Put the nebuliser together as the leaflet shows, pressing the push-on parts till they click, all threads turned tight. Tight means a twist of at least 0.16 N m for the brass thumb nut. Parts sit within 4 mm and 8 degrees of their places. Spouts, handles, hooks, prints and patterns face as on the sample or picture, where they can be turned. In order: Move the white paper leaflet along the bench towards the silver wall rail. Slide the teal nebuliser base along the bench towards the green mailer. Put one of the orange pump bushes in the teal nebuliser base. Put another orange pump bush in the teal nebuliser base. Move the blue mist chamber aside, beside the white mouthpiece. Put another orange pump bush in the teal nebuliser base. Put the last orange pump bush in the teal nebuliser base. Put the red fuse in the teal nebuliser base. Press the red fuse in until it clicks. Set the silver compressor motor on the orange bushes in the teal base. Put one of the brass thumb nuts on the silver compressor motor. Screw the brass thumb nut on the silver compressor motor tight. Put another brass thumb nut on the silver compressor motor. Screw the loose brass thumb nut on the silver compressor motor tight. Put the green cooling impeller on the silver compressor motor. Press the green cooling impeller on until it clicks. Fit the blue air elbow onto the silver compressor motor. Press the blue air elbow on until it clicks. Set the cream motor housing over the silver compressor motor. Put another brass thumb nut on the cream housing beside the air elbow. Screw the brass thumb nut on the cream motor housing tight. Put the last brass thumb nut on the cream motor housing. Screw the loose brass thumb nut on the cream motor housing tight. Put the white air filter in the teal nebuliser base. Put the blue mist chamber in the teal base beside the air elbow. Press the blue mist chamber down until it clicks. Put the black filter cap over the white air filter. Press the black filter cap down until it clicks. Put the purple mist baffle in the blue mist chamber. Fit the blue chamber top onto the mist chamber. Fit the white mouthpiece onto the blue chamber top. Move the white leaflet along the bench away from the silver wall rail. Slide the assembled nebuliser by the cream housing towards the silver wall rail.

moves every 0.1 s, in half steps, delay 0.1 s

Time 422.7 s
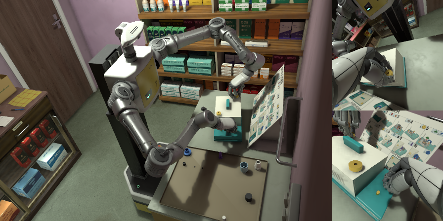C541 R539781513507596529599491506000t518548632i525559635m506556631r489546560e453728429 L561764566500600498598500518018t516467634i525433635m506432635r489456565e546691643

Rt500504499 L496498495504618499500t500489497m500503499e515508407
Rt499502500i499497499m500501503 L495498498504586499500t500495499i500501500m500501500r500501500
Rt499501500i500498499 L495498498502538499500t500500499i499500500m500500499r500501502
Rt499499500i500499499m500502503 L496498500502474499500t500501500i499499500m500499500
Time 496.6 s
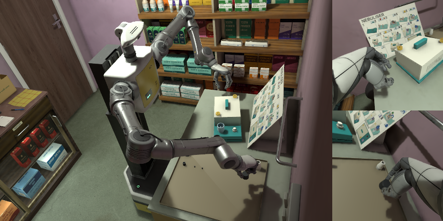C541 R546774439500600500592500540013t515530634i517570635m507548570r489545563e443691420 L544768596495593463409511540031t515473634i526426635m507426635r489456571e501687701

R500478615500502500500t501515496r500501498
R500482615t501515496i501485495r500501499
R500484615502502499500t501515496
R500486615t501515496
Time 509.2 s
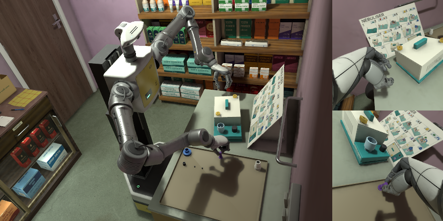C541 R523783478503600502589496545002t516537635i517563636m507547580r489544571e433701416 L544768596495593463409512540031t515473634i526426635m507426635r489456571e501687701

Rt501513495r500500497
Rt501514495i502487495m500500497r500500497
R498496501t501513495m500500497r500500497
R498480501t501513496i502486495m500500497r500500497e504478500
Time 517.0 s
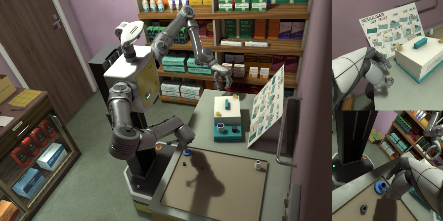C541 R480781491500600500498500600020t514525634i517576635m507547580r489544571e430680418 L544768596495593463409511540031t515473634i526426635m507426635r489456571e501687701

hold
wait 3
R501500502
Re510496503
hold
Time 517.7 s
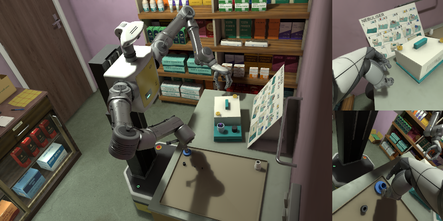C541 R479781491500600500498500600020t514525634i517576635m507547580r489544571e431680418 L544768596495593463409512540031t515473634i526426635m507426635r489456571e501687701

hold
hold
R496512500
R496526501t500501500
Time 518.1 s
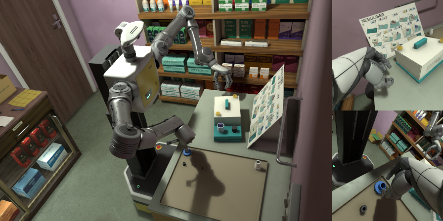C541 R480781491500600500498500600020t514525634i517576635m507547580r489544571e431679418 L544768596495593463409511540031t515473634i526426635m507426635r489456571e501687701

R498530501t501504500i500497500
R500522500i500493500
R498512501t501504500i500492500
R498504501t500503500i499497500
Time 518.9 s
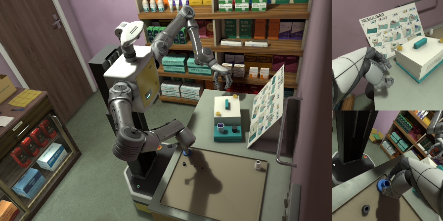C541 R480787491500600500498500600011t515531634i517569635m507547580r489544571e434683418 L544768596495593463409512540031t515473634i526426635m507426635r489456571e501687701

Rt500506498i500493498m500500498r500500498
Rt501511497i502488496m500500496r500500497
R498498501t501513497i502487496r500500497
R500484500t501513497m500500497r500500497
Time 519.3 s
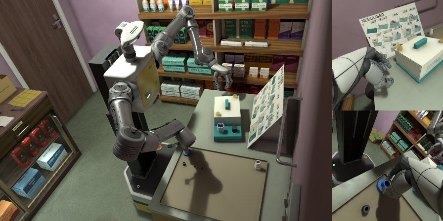C541 R480787492500600500498500600009t516532634i517567635m507547577r489544569e434683418 L544768596495593463409511540031t515473634i526426635m507426635r489456571e501687701

R503464503500502500500t501513497m500500497r500500497
R516446509500508500500t501512497m500500497r500500497e495468504
R530436517500514500500t501512496m500500497r500501497e503462507
R552432525500522500500t501512496m500500497r500501497e520460514
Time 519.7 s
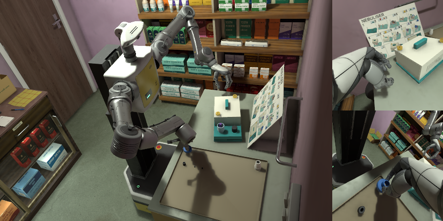C541 R482779493500600500501500600009t516532634i517567635m507547574r489544565e432680418 L544768596495593463409512540031t515473634i526426635m507426635r489456571e501687701

R566434535500530500500t501512496m500500497r500501497
R577440540500534500500t501512497m500500497r500501497
R579446541500536500500t501512497i502487496m500500497
R582454542502538499500t501512497m500501498r500501498
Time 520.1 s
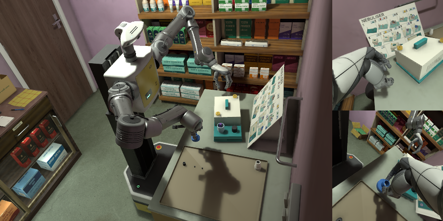C541 R494767499500600500519501598009t516533633i517568635m507547571r489545562e438672422 L544768596495593463409511540031t515473634i526426635m507426635r489456571e501687701

R583460544501538497500t501512497m500501498r500501499
R584468543501538497500t501512497m500501499
R584474541499538498500t501512497
R578484537501536497500t501512497
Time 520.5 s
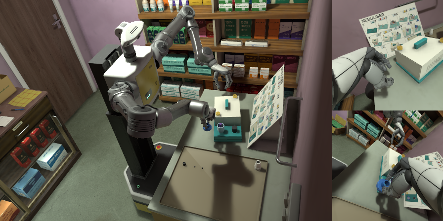C541 R514759508499600500547501588010t516532634i517567635m507548568r489546560e449667428 L544768596495593463409511540031t515473634i526426635m507426635r489456571e501687701

R568494534501532497500t501512497
R555508527501526497500t501512497
R539518520501520497500t501512497
R523526511t501512497e526540507
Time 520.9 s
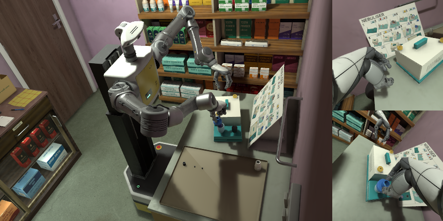C541 R527758515499600500564501576010t516532634i517567635m507548568r489547560e460672432 L544768596495593463409511540031t515473634i526426635m507426635r489456571e501687701

R510528505499506498500t501512497e515532501
R500520500499502498500t501512497e509522501
R497508499t501512497
Rt501512497
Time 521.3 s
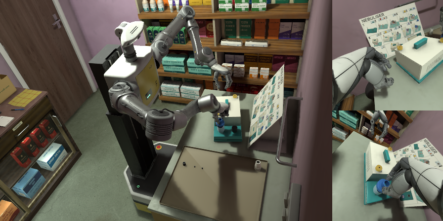C541 R530763516500600500567500574010t516532634i517567635m507548568r489547560e463678432 L544768596495593463409512540031t515473634i526426635m507426635r489456571e501687701

Rt501512497
Rt501512497i501488497
R499502496t501513497
R500506496501500497500t501512496
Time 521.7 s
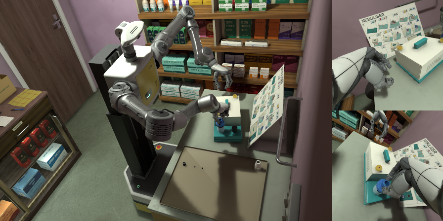C541 R530763516500600500567500574010t516532634i517567635m507548568r489547560e463679432 L544768596495593463409511540031t515473634i526426635m507426635r489456571e501687701

R499508496t501512497i502487496
R497506499t501512497
R497506499t501511497
R497506499t501512497
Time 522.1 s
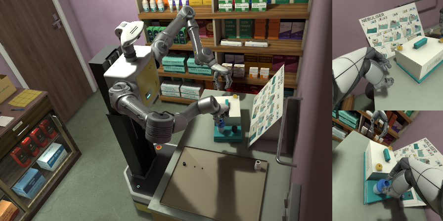C541 R530764516501600500567499574009t516533634i516568635m507548568r489547560e463681432 L544768596495593463409511540031t515473634i526426635m507426635r489456571e501687701

R497508499t501512497
R497506499t501512497
R497506499t501512497
R496506500t501512497
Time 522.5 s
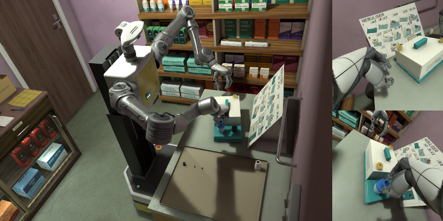C541 R530766516501600500567499574009t516533634i516568635m507548568r489547560e463682432 L544768596495593463409511540031t515473634i526426635m507426635r489456571e501687701

R496508501t500512497
R498508501t500512497
Rt500512497
Rt501512496i502488496
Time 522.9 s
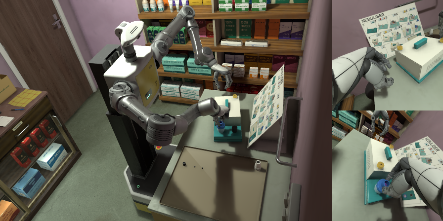C541 R530767516501600500567499574010t516532634i517567635m507548568r489547560e463684431 L544768596495593463409512540031t515473634i526426635m507426635r489456571e501687701

Rt501512496
Rt501512496
Rt501513497
R497508499t501513497
R497514499t501513497
R497518499t501513497
R499524498t501513497
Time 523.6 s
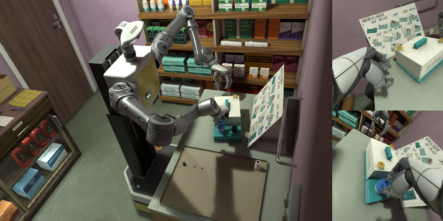C541 R530768516501600500567499574010t516532634i517566635m507548568r489547560e463685431 L544768596495593463409512540031t515473634i526426635m507426635r489456571e501687701

R499530498t501513497
R499534496t501513497
R499538496t501513497
R499542496t501513497
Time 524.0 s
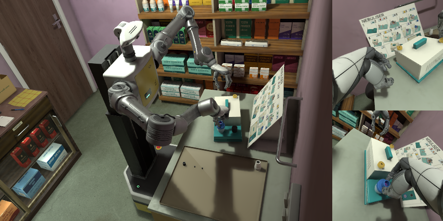C541 R530768516501600500567499574010t515531633i517566634m507548568r489547560e464685432 L544768596495593463409512540031t515473634i526426635m507426635r489456571e501687701

Rt501513497
Rt501514497
Rt501514497
Rt501514497
Rt501514497
Rt501514497
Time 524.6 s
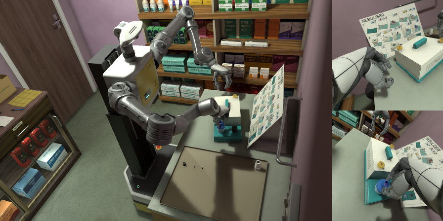C541 R530768516501600500567500574011t515530633i517565634m507548568r489547560e465685432 L544768596495593463409512540031t515473634i526426635m507426635r489456571e501688701

Rt501514497
Rt501514497
Rt501514497
R496540495t501514497
R496532495t501514497
R496522495t501514497
R496510495t501514497
R496498495t501514497
R497496497t501514497
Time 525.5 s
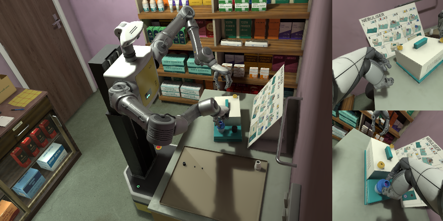C541 R530768516500600500567500574010t515531633i517566634m507548568r489547560e464685432 L544768596495593463409511540031t515473634i526426635m507426635r489456571e501687701

Rt501513498
Rt501513497
Rt501513497i502488496
Rt500509498i501491498
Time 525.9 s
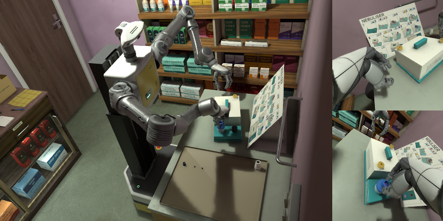C541 R530768516501600500567499574010t515532634i517566635m507548568r489547560e463684431 L544768596495593463409512540031t515473634i526426635m507426635r489456571e501687701

Rt500503499i500497499
Rt500499500i500501500
hold
Rt500499500
R497498499t500499500i500501500
Rt500497500i500503500
Rt500497500i500504500
Rm500500501r500499501
R497498499i500502500m500499506r500498505
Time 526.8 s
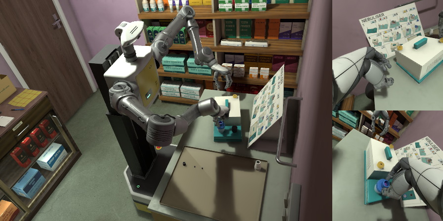C541 R530768516501600500567499574016t515528634i517571635m507548568r489547560e463684431 L544768596495593463409511540031t515473634i526426635m507426635r489456571e501687701

R500488494t500498500i500503500m500498508r500499506
R506478487m500498508r500500507
R516478468m500500505r500499506
R526484450500502500500i499501500m500501504e495452508
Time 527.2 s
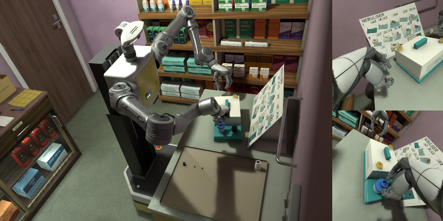C541 R531765515501600500567499574019t515526634i517575635m507546575r489545566e463682431 L544768596495593463409511540031t515473634i526426635m507426635r489456571e501687701

R537490428m500500502r500499503e495450510
R546494417500502500500m500500502
R549500409500502500500
R552502406498504501500
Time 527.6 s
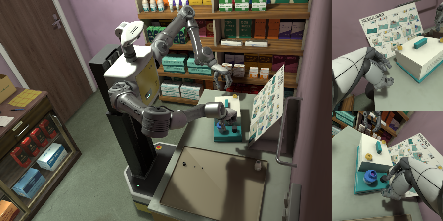C541 R538763502501600501568499573020t514525634i516576635m507546579r489544571e461673433 L544768596495593463409512540031t515473634i526426635m507426635r489456571e501687701

R554506403498504501500
R552510404
R550514405500502500500
R551516407
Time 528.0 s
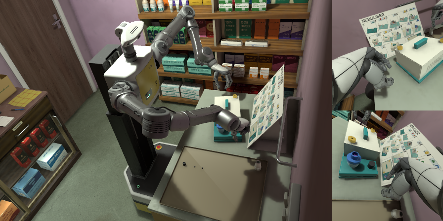C541 R548764485500600501570499572020t514525634i516576635m507546580r489544571e461676431 L544768596495593463409512540031t515473634i526426635m507426635r489456571e501687701

R549520409497504499500
R547524414e527552509
R539528428
R530530444
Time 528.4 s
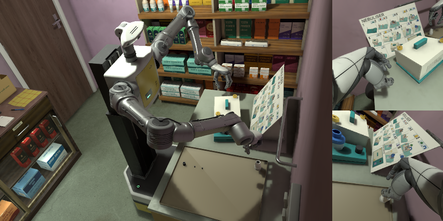C541 R560769464500600500571500570020t514525634i516576635m507546580r489544571e463688431 L544768596495593463409512540031t515473634i526426635m507426635r489456571e501687701

R518532463
R508528482500502500500
R500516496
R498506501
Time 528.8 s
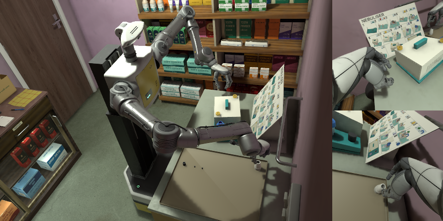C541 R565775456500600500571500570020t514525634i516576635m507546580r489544571e467696433 L544768596495593463409511540031t515473634i526426635m507426635r489456571e501687701

R498498501
hold
hold
hold
R498512501
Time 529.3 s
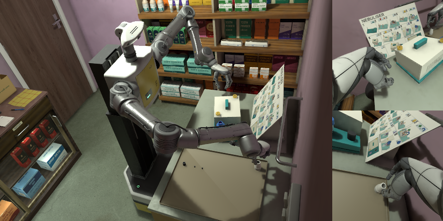C541 R565776455500600500572500570020t514525634i516576635m507546580r489544571e467696433 L544768596495593463409511540031t515473634i526426635m507426635r489456571e501687701

R500526500t500501500
R500532500t500504500i500496500
R499524498i500493500
R497514499i500496500
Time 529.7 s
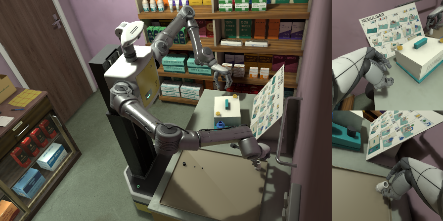C541 R566781455500600500571500570019t515526634i516575635m507546580r489544571e468699433 L544768596495593463409511540031t515473634i526426635m507426635r489456571e501687701

R498504501499500498500t500503500i500496500
R498498501i500496500
Rt500503500e506498504
Rt500503500
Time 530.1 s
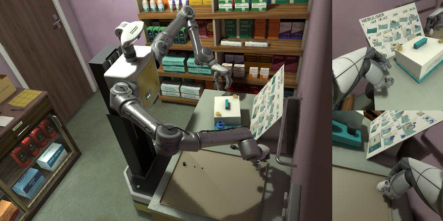C541 R566783455500600500571500570011t515530634i516569635m507546580r489544571e468701434 L544768596495593463409512540031t515473634i526426635m507426635r489456571e501687701

Rt500501500
R496496500t500507498i501492498m500500498r500500498
R494480502t501514496i502485495m500500496r500500497
R494462507t501516495i503484494r500500497
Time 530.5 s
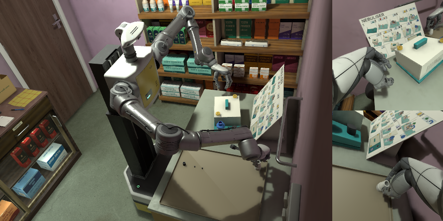C541 R566782455500600500571500570009t515532634i516567635m507547579r489544570e468700434 L544768596495593463409511540031t515473634i526426635m507426635r489456571e501687701

R486444520t501516496i503484495m500500497r500500497
R475434537t501516495m500500497r500500497e484444491
R462432559500498500500t501516495m500500497r500500497
R453434575t501516496m500500497r500501497
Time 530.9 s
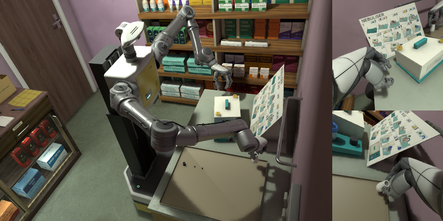C541 R562771461501600500572500570008t516533634i517566635m507547574r489544566e465692432 L544768596495593463409511540031t515473634i526426635m507426635r489456571e501687701

R447444586t501515496m500500497r500501497
R445450589501498502500t501515496m500500497r500501497e485432506
R444458591t501516495m500500497r500501497
R443460594t502516495m500501497
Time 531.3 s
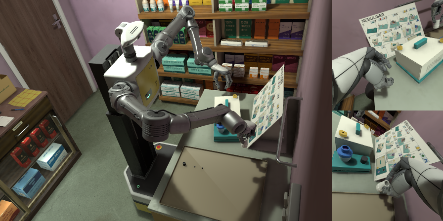C541 R552760478500600499571500571008t516533634i517567635m507547571r489545562e460677431 L544768596495593463409511540031t515473634i526426635m507426635r489456571e501687701

R441466594502498499500t502516495r500501498
R440470597502496499500t502515495m500501499r500501499e501448521
R439478595t502515495m500501499
R443482594501498502500t502515495
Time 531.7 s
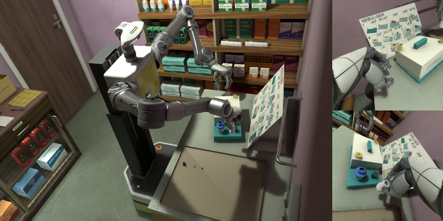C541 R541753498501600499569500572009t516533634i517567635m507548568r489546560e459664434 L544768596495593463409511540031t515473634i526426635m507426635r489456571e501687701

R448490583t502515496
R457496569t502515496
R470508545
R480516527
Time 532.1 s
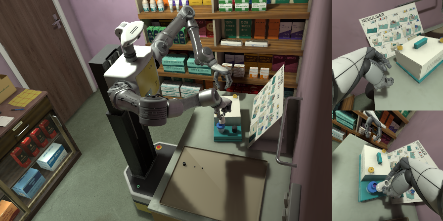C541 R531752514500600499569501572009t516533634i517567635m507549567r489547560e460663436 L544768596495593463409511540031t515473634i526426635m507426635r489456571e501687701

R489512511502498499500
hold
hold
hold
hold
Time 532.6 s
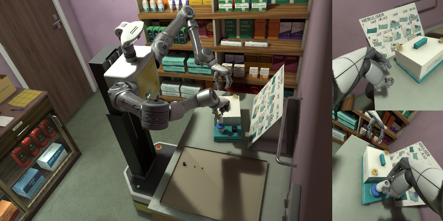C541 R530754516500600500568500573009t516533634i517567635m507549567r489547560e462667435 L544768596495593463409512540031t515473634i526426635m507426635r489456571e501687701

R497502499502500499500
R497506499504500499500
R497508499503500497500
R497508499
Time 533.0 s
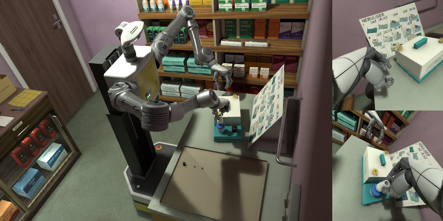C541 R530755516501600501568499573009t516533634i517567635m507549567r489547560e461668434 L544768596495593463409511540031t515473634i526426635m507426635r489456571e501687701

R497506499
R497508499
R497508499
R497508499
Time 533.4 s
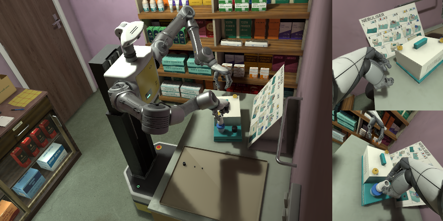C541 R530756516502600501568498573009t516533634i517567635m507549567r489547560e461671433 L544768596495593463409512540031t515473634i526426635m507426635r489456571e501687701

hold
hold
hold
R497510499t503522493i503478492
R497516499t503523492i503477491
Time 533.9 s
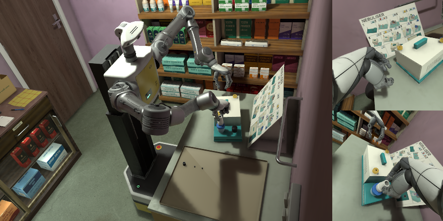C541 R530757516502600501568498573009t516533634i517567635m507549567r489547560e462672433 L544768596495593463409512540031t515473634i526426635m507426635r489456571e501687701

R497520499t504525491i504476490
R497520499t504525492
R497516499
hold
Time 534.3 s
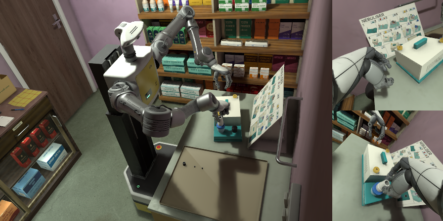C541 R530759516502600501568497573008t516533634i520566635m507549567r489547560e462674433 L544768596495593463409512540031t515473634i526426635m507426635r489456571e501687701

R496514500501500502500t502524491i501476490
Rt503524491
Rt502524491
Rt502525492
Rt502525492
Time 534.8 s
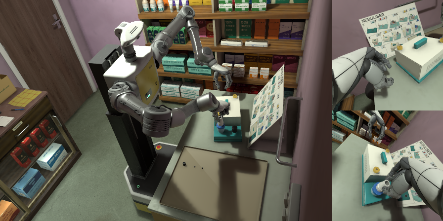C541 R530759516502600502568498573009t516532633i518566635m507549567r489547560e462674433 L544768596495593463409512540031t515473634i526426635m507426635r489456571e501687701

Rt502525492
R497510499t502525492
R497506499t502525492
R497502499t502525492
R496498500t502525492
R496498500t502525492
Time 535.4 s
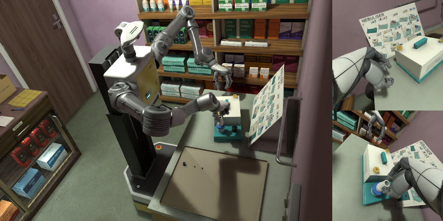C541 R530759516501600502568498573009t516532634i518566635m507549567r489547560e462673433 L544768596495593463409512540031t515473634i526426635m507426635r489456571e501687701

Rt502525491
Rt502525491
Rt502525491
Rt501519494i502482493
Rt500506498i500494498
Rt500499500i500501500
R497498499
Rt500499500
Ri501500500
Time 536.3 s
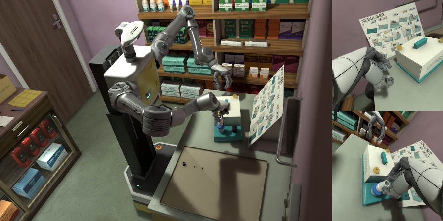C541 R530758516501600502568498573012t515531634i518568635m507549567r489547560e462673433 L544768596495593463409512540031t515473634i526426635m507426635r489456571e501687701

Rt499498500i500502500
Rt499495500i499506500m500499504r500499503
Ri498506500m500498507r500499506
Rt500498500m500498508r500499506
R497496499i499502500m499499507r500499506 L499496498t499503500i500497500m500497500
